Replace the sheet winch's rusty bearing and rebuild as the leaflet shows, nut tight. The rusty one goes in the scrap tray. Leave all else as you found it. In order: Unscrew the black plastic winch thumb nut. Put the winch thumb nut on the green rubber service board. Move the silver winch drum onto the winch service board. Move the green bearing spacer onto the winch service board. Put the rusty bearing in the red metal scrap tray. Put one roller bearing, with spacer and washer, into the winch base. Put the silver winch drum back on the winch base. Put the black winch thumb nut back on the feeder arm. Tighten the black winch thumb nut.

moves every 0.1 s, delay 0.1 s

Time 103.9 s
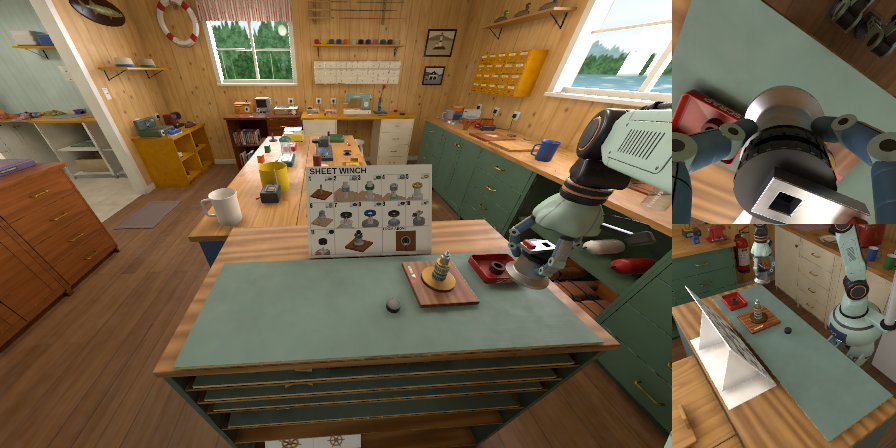C535 R604581341500600500400500490047t500469646i528515647m472516647e564519263 E498534

R461490526
R461492526
R462495526500501501500
R462498526
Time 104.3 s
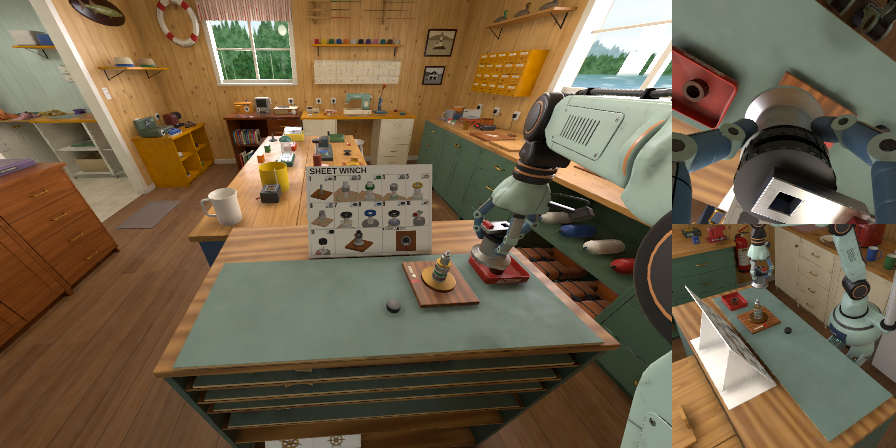C535 R587579352501600499400501492047t500469646i528515647m472516647e562521269 E498534

R467499523501501501500
R473499518
R481498511
R488498507
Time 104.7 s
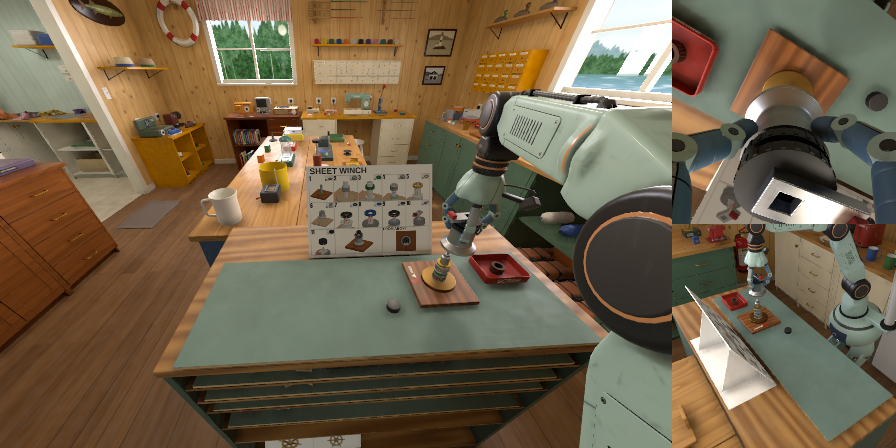C535 R574579361500600500400500493047t500469646i528515647m472517647e560524275 E498534

R495498503i478490491m520487491
hold
hold
hold
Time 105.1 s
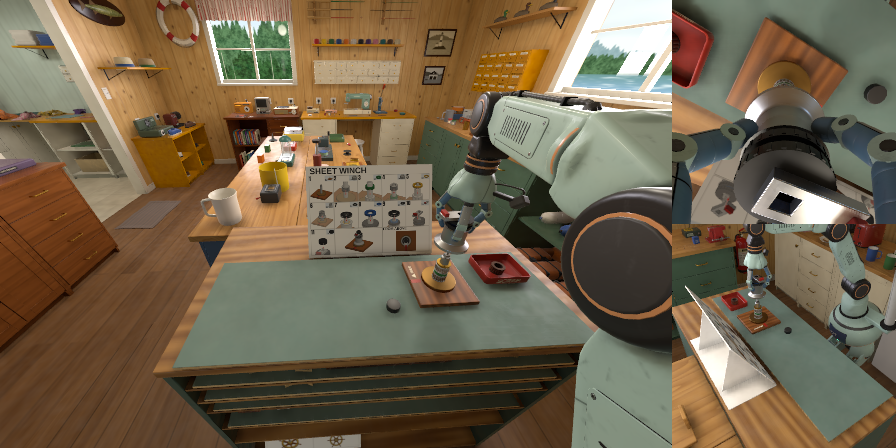C535 R574579361500600500400500493047t500469646i528516647m472516647e559525275 E498534

hold
hold
R500498499
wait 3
R500505500500503500500
R501515500500505500500
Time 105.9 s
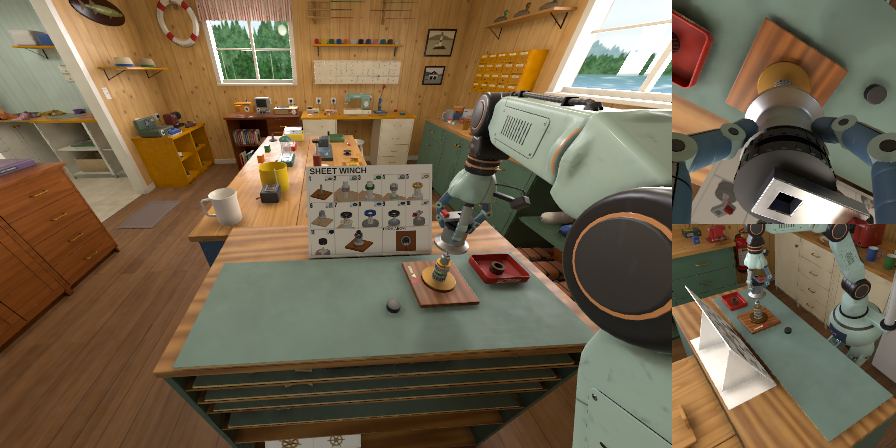C535 R574582361500600500400500495047t500469646i528516647m472516647e559524275 E498534

R501523500500504500500
R500527499
R500523499500501500500
R500517499
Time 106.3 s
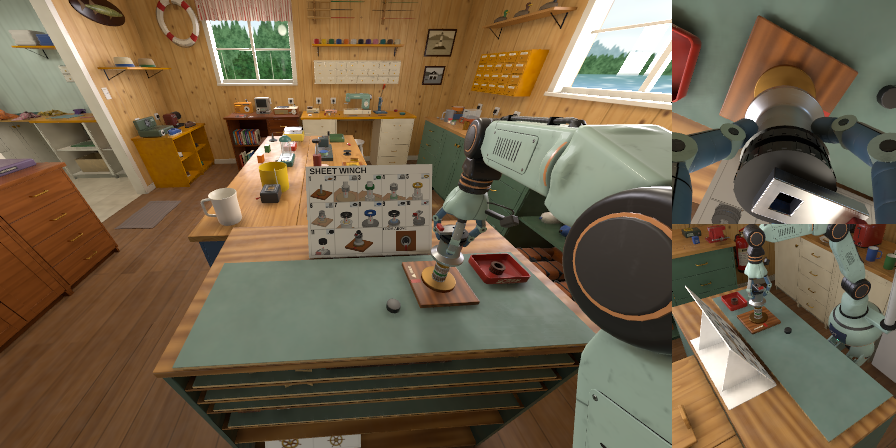C535 R574592361500600500400500498047t500469646i528516647m472516647e559524275 E498534

R500514500
R500510500
R500505499
hold
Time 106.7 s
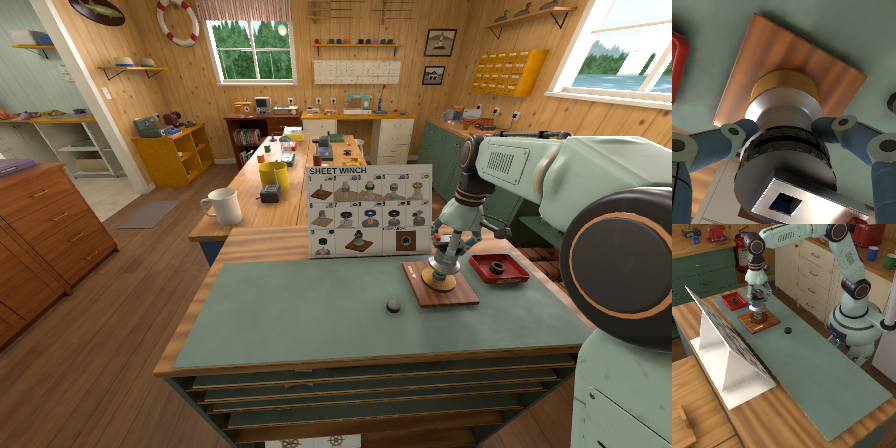C535 R574598361500600500400500499047t500469646i528516647m472516647e559525276 E498534

hold
hold
R500503500
R500508500
R500511500t500516494m521489490
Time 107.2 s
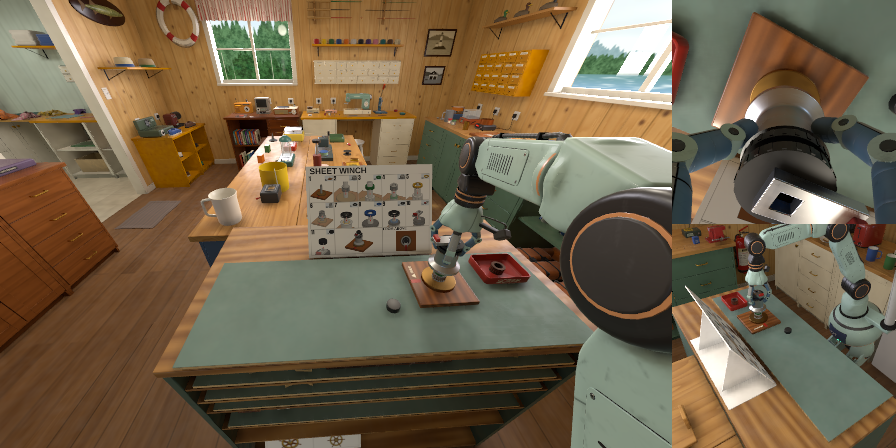C535 R574599361500600500400500499047t500469646i528516647m472516647e559525276 E498534

R500511500
R500510499
R500508500
R500506499
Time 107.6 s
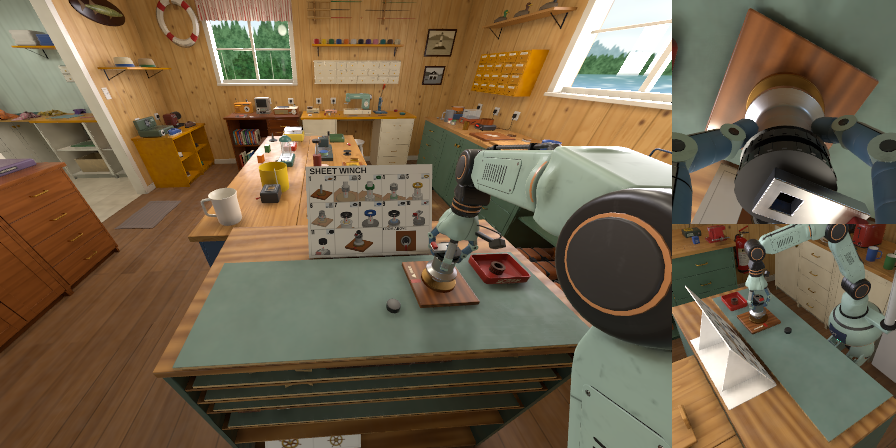C535 R574605361500600500400500499047t500469646i528516647m472516646e559525277 E498534

R500506500
R500502500
hold
hold
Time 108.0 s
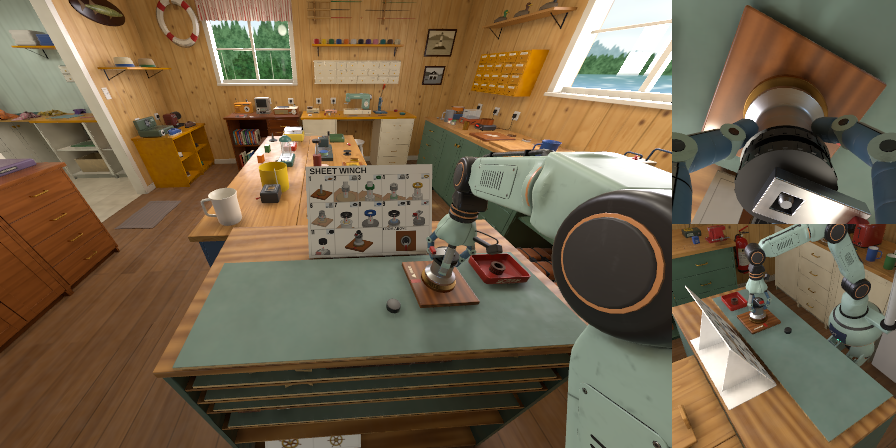C535 R574608361500600500400500499047t500469646i528516647m472516646e559526277 E498534

R500498499500499500500
R500499500
R500500500
R499500500
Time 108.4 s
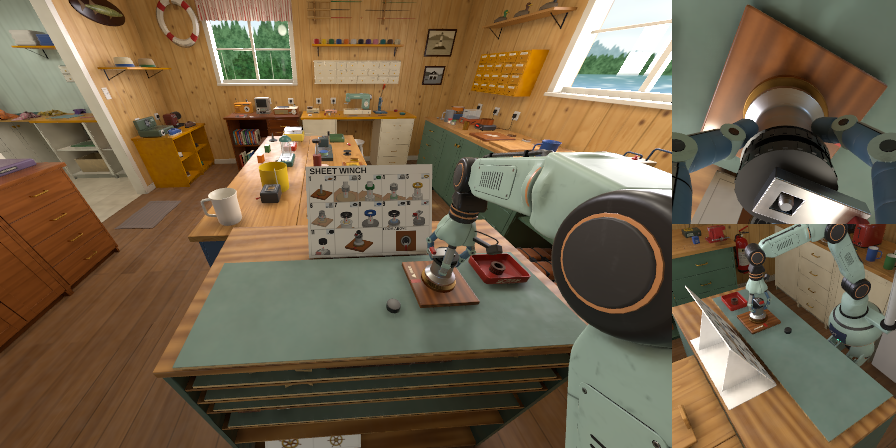C535 R574608361500600500400500498047t500469646i528516647m472516646e559526277 E498534

hold
R500499499
R500500499
R500501499
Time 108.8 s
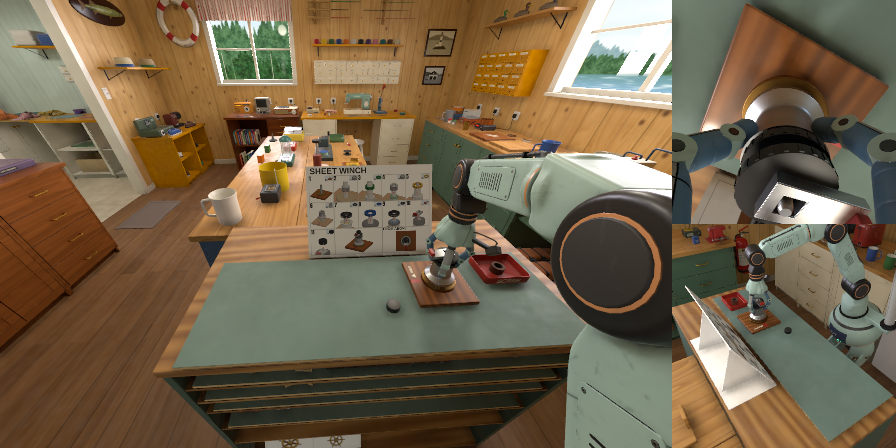C535 R574609361500600500400500498047t500469646i528516647m472516646e559526277 E498534

R500501500
R500501500
hold
hold
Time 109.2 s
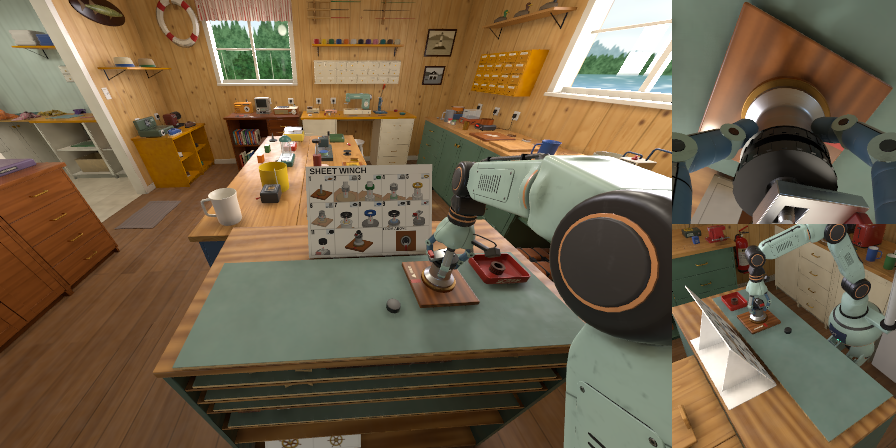C535 R574610361500600500400500498047t500469646i528516647m472516646e559526278 E498534

R500496499
R500493499
R500491500
R500491500
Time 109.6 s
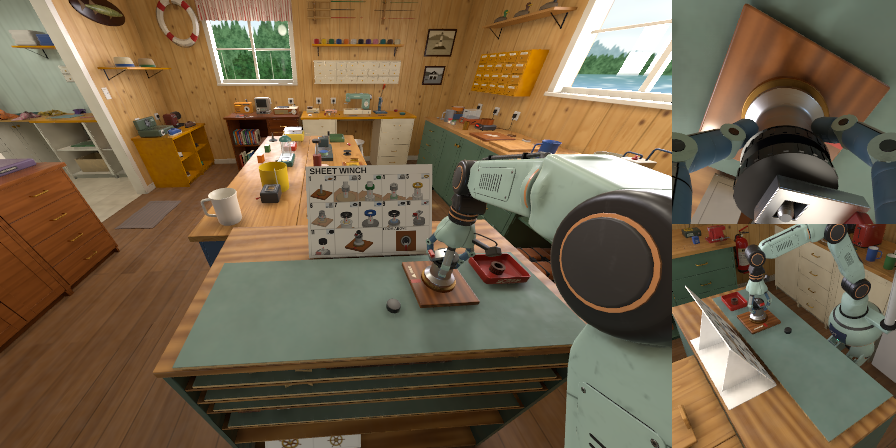C535 R574608361500600500400500498047t500469646i528516647m472516646e559526277 E498534

hold
hold
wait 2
R499497500500501500500
R499498500
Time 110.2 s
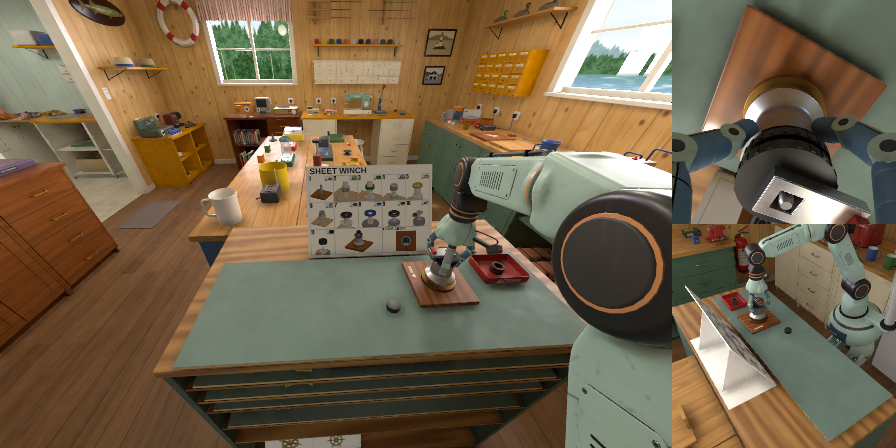C535 R574608361500600500400500498047t500469646i528516647m472516646e559526277 E498534

R499499500500501500500
R499499500
R499499500500499500500
R499499500500500500500
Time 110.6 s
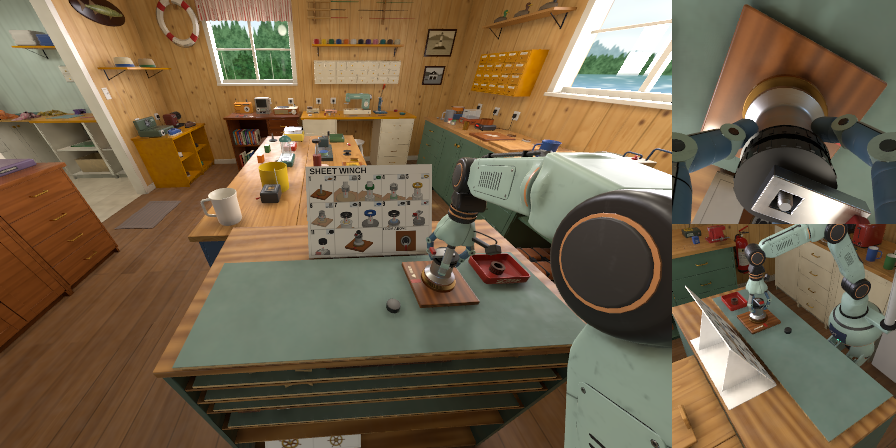C535 R574608361500600500400500499047t500469646i528516647m472516646e559526278 E498534

R500499499500503500500
R500498499501501500500
R500498500501498500500
R500498500500499500500i477491491m521489491
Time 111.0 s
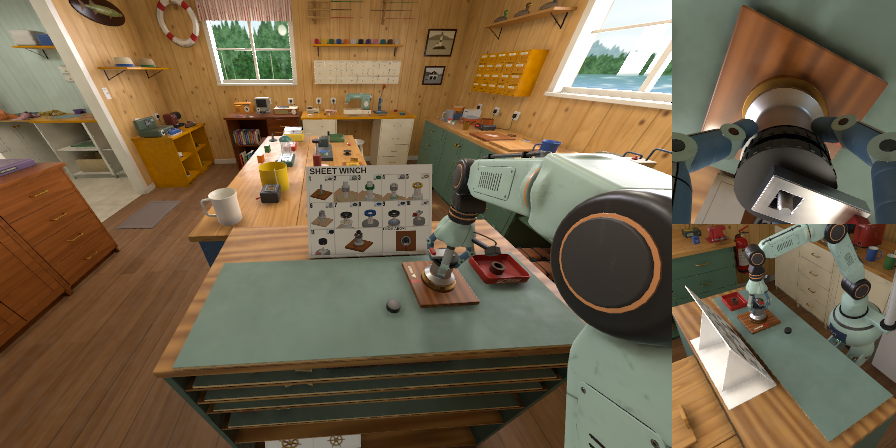C535 R574609361500600500400500499047t500469646i528516647m472516646e559526277 E498534

R501498501500502500500
R500498501500501500500
R499498501500498500500
R499499500
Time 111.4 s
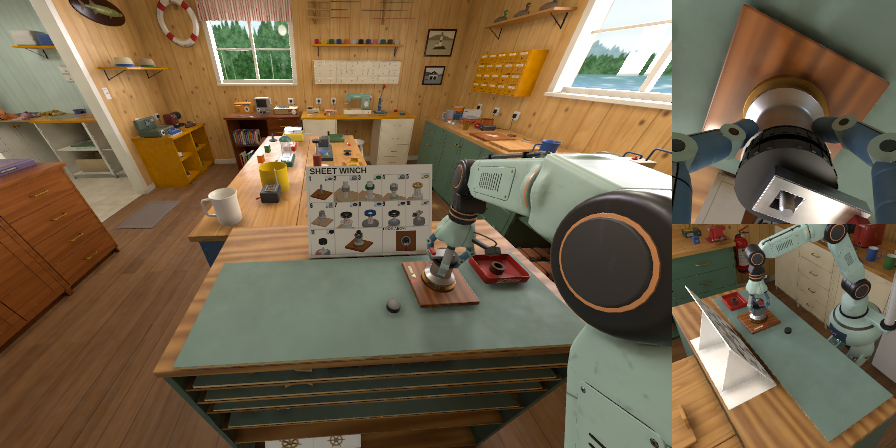C535 R574609362500600500400500499047t500469646i528516647m472516646e559526278 E498534

R499501500500501500500
R499501500
R500501500
hold
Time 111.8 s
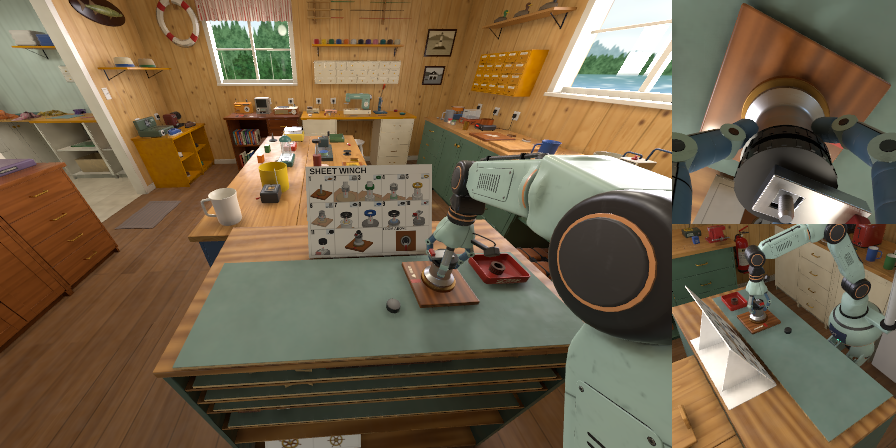C535 R574610362500600500400500500047t500469646i528516647m472516646e559526278 E498534

hold
R499501500t500512496i482492493m516491493
Rt500504499i494497498m506497498
Rt500499500i501501500m499501500
Rt500497500i503502500m498502500
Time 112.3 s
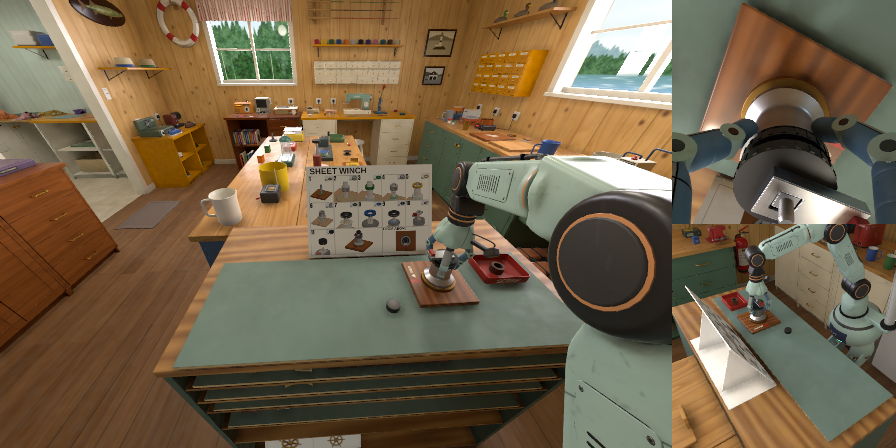C535 R574610362500600500400500500051t500467647i530516647m470517646e559526278 E498534

Rt500496500i504503500m496503500
Rt500488500i510506500m490506500
Rt500489500i508505500m492504500
Rt500493500i505503500
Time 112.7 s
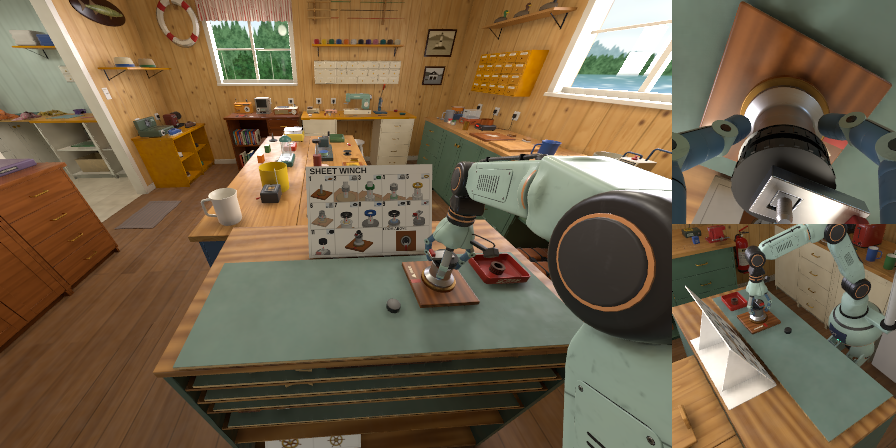C535 R574610362500600500400500500068t500458647i537521647m463521646e559526278 E498534

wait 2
R500499500
R500493500
R500485500
R500474500
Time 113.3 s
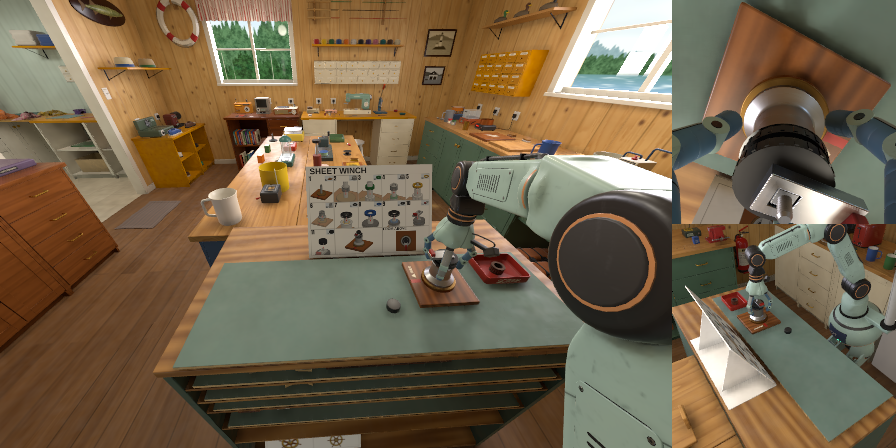C535 R574608362500600500400500500072t500456647i538522647m462522646e559526278 E498534

R500465499
R499457498
R495456496t500506500i495497500m505497500
R480467489500499500500t500503500i496498500m504498500
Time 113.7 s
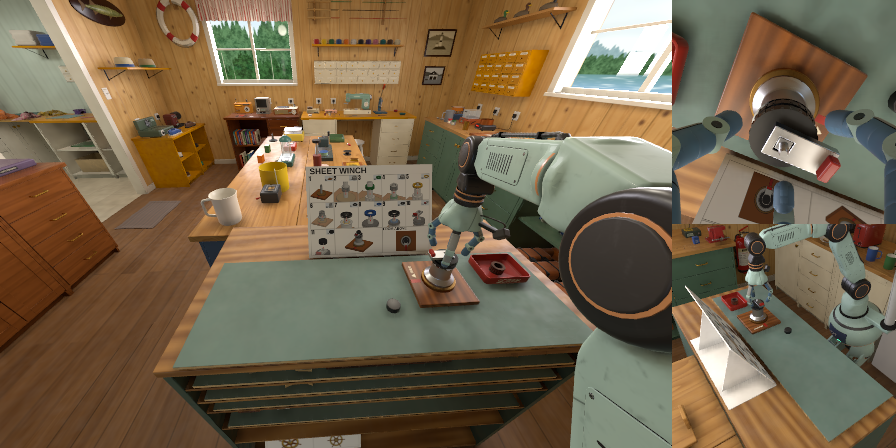C535 R573592361500600500400500500072t500456647i538522647m462522646e559524275 E498534

R465483480500498500500t500514497i483490495m517490496
R458503476500498501500t500505500i495498500m504498500
R459520477500498501500t500504501i496498501m503498501
R464534480499498500500t500505500i494497500m506497500
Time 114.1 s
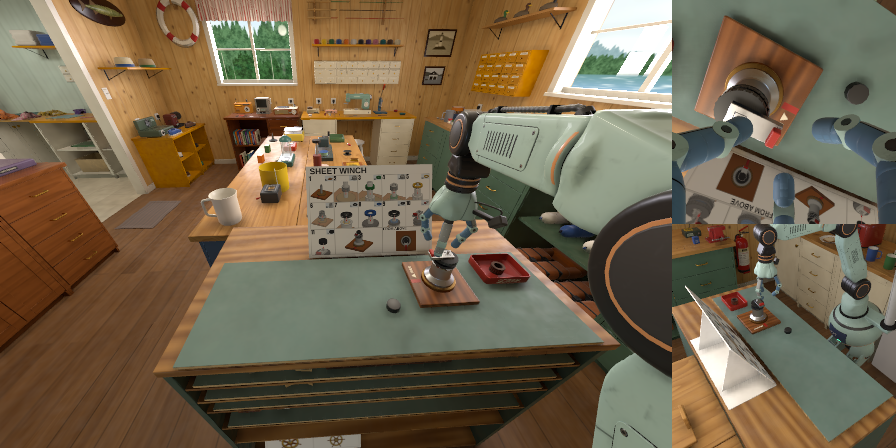C534 R559588353500600501400500497049t500466646i528516645m472516645e554518265 E498534

R469540483499498500500t500518494i478487491m522487491
R472542484t500501500i501501500m500500501
R474540485500499501500i507504502
R478533487
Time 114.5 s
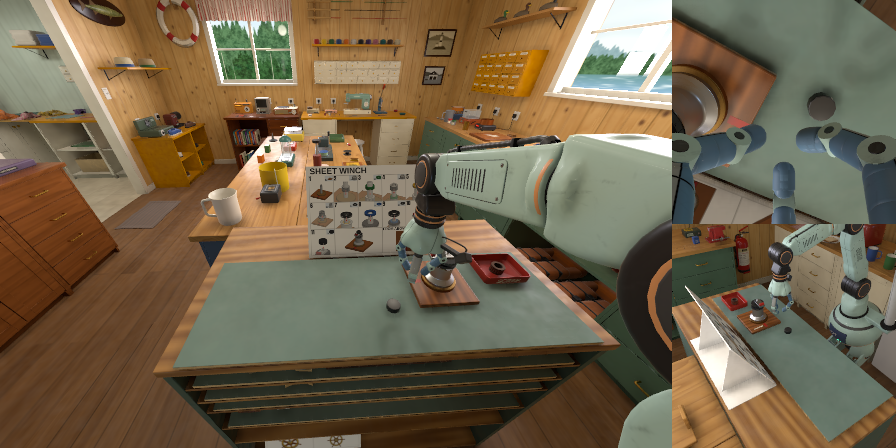C535 R545605345501600500400501495030t500474645i519511643m481511644e552517262 E498534

R482528490500499501500t500496501
R488519493m498501500
R493512496
R497505498
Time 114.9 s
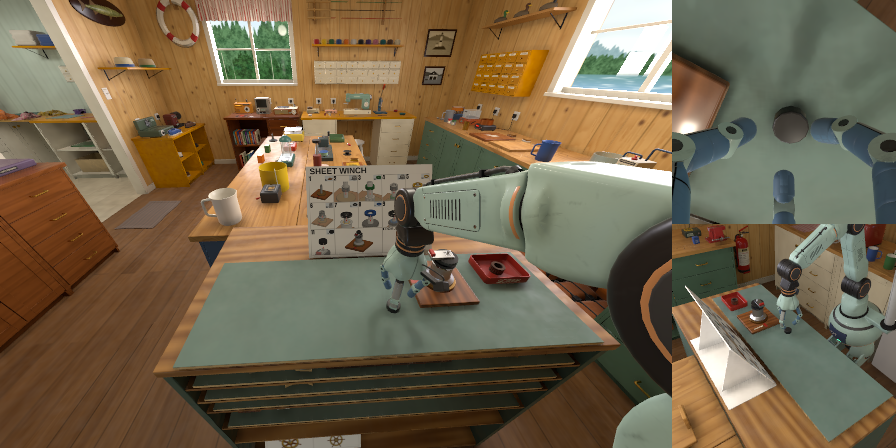C535 R538616341500600500400500494049t500467647i528516646m472516647e551518262 E498534

hold
hold
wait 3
R500500501
hold
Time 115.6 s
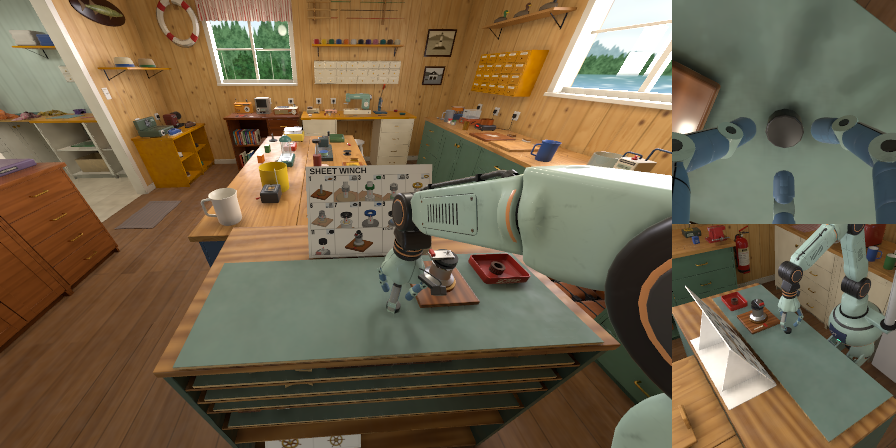C535 R538617341500600500400500494049t500467647i528516646m472516647e551518262 E498534

hold
hold
R499506499
R499512499
